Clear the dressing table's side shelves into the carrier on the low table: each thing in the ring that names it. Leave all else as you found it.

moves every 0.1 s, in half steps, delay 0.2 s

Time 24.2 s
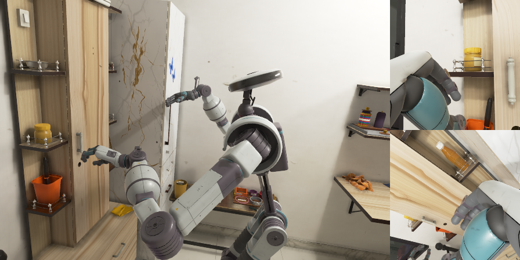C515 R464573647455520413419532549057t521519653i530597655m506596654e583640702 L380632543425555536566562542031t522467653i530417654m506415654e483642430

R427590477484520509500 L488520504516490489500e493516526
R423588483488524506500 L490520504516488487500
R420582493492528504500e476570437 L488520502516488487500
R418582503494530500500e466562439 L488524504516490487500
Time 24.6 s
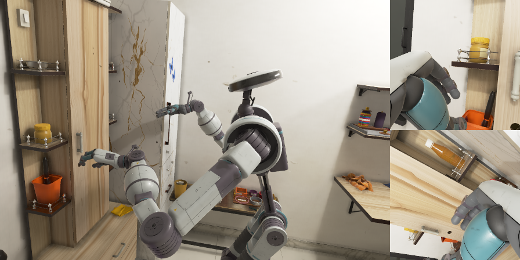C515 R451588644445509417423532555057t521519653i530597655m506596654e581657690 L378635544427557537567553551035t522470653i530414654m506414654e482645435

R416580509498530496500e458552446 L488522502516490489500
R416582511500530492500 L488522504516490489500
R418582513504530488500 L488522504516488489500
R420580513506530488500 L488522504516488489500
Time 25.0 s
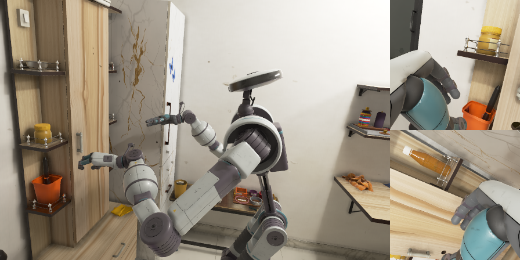C515 R434605645430509429435535568057t521519653i530597655m506596654e574669679 L376640545429559538567542561035t522470653i530414654m506414654e481649440

R421580519509530486500 L490520504514488489500
R421584523513530481500 L488520504514490489500
R425580525517530479500 L490520504516490489500e497510524
R427580525519530479500 L488522502516490487500
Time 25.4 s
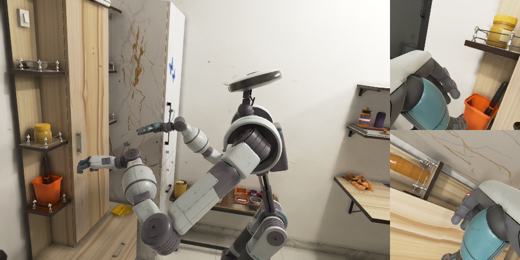C515 R416624650418522446455535582057t521519653i530597655m506596654e563674669 L374645546430560539564528571035t522470653i530414654m506414654e481653446

R433576529521528479500e443500474 L488522502516490487500
R439574530523528479500e443496480 L490522502514490489500
R447566536525528479500e445490486 L490520504514490491500
R453560536527526479500 L492516504512490492500
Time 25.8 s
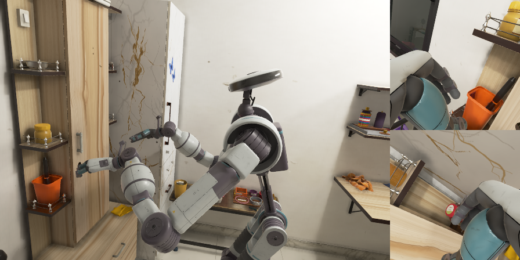C515 R405638655415537463473529592057t521519653i530597655m506596654e552675664 L372649546432561541562517577035t522470653i530414654m506414654e480656451

R457550538527524479500 L492516502512492492500
R463544537527522481500 L492516502510492492500
R471534535525520483500 L492512502508494494500
R477526529523516485500 L494508502508496494500
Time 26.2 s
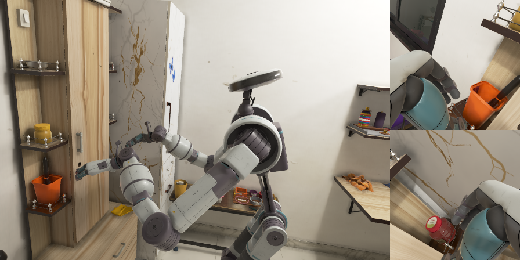C515 R395650663417555488493512599057t521519653i530597655m506596654e543673661 L370653547433562542557506582035t522470653i530414654m506414654e480658455

R485518523518512489500 L496508502506496496500
R491512516512510494500 L496506500506496496500
R496506510506506496500e492492504 L498504502
hold
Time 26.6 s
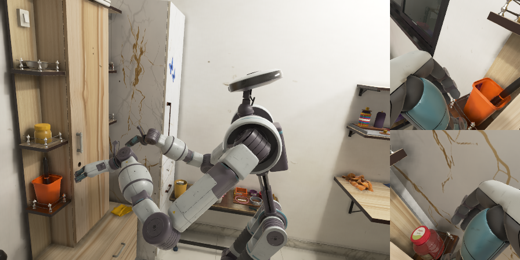C515 R393654668421561501502501600057t521519653i530597655m506596654e538671660 L369654548434562543555500584035t522470653i530414654m506414654e480659458

R500498502502500500500
hold
hold
R480512509502502502500t500496500i500503500m500504500 L490498498498508500500
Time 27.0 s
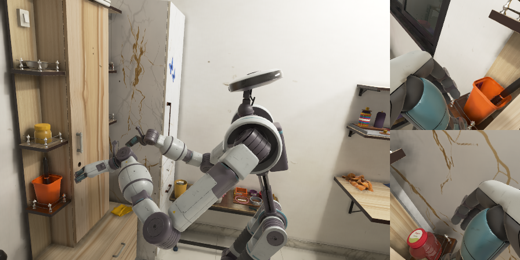C515 R393654668421562502502500600057t521519653i530597655m506596654e537670661 L369654548434562543555500584035t522470653i530414654m506414654e480659458

R459526520506506504500t500493500i500507500m500507500 L480498499494518500500
R439538526508508504500t500490500i500510500m500510500e465494481 L466500499492526498500e489470464
R429542529510508506500t500489500i500511500m500511500e457488480 L460502499492532498500e487464460
R427544529508508506500t500489500i500510500m500511500e453486478 L456502500490536498500e486462458
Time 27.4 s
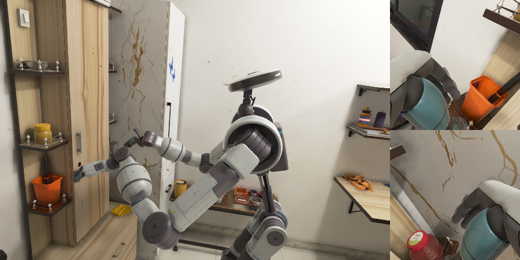C515 R386659672420560506505497600071t521513653i530604655m506603654e533670658 L366654548439564547563503578035t522470653i530414654m506414654e479657455

R431546525506506504500t500489500i500510500m500511500 L460502501490538498500e487462462
R437538520504504504500t500490500i500510500m500510500 L460500501490538498500e485460467
R442538514504504502500 L458498502492538498500e483456471
R448536512 L456498502490538498500
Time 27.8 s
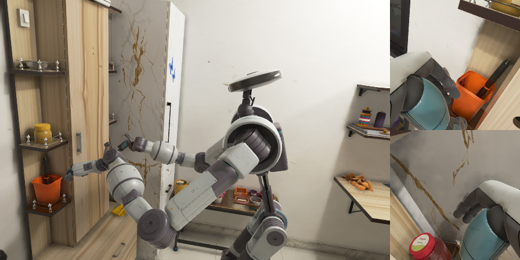C515 R372667677419558512509492599099t521499653i530618655m506618654e524667654 L358655549453568556580507560035t522470653i530414654m506414654e476649448

R448536508 L456500502490538498500
R450536510 L458500502490538498500
R450534508 L458500502492538498500
R452532508 L458500504492538498500
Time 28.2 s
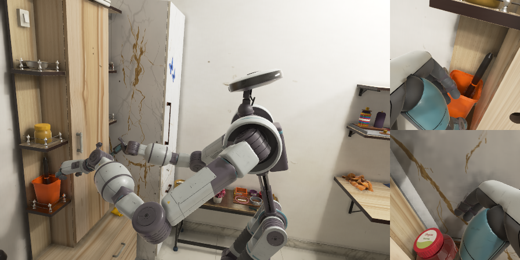C515 R362674679419558513510491599105t521496653i530621655m506621654e516663649 L350655550469573560593509537035t522470653i530414654m506414654e471640445

R454530506 L456500504490538500500e466444505
R458530506 L456500504490536500500e462444513
R462526505 L456500502490536498500
R468522505 L458502504492536498500
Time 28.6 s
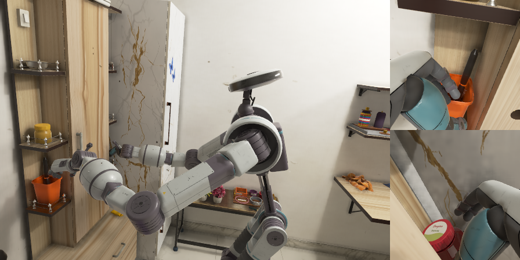C515 R353681681419558513510491599105t521496653i530621655m506621654e508659644 L342655550485578561599510511035t522470653i530414654m506414654e465629446

R474516505 L458506504492532498500
R486510503 L466526505494524500500
R496504502 L472546505496514500500
L480554505498506500500
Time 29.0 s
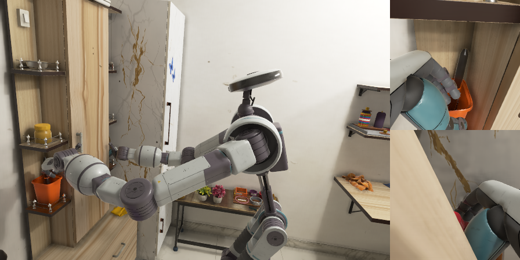C515 R347684681419557513510491599105t521496653i530621655m506621654e503655641 L335658551499581559599509489035t522470653i530414654m506414654e458623455

L484546505
L490540500
L492534500
R500502500 L496520500
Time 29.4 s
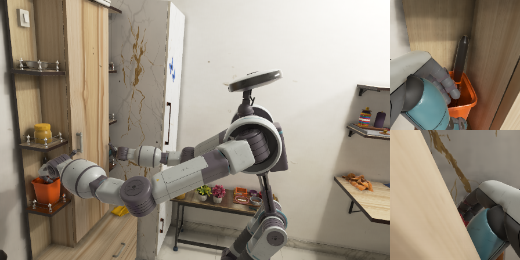C515 R347684681419558513510491599105t521496653i530621655m506621654e503655641 L332667552501581558599509486035t522470653i530414654m506414654e457626461

hold
hold
L500500500
hold
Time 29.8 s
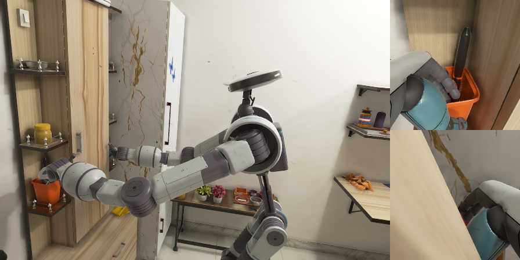C515 R347684681419558513510491599105t521496653i530621655m506621654e503655641 L331670552500582558599509487035t522470653i530414654m506414654e457627462

Rt500504500i500497500m500496500 Lt500497500i500502500m500503500
Rt500507500i500494500m500493500 Lt500496500i500503500m500505500
Rt500510500i500491500m500490500
Rt500510500i500490500m500489500 Lt500497500i500503500m500505500
Rt500499500i500490500m500495500 Lt499497500i500503500m500505500
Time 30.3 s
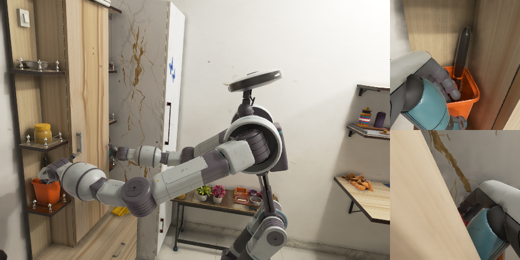C515 R347685681419558513510491599092t521502653i530614655m506614654e503655641 L331670552500582558599509487029t522467653i530417654m506418654e457627462

Ri500496500m500501500 Li500503500m500505500
Rt500502500i500501500m500499500 Lt500497500i500503500m500505500
Rt501512500i500496500m500497500 Lt500497500i500503500m500505500
Rt501521500i500490500m500493500 Lt500497500i500503500m500505500
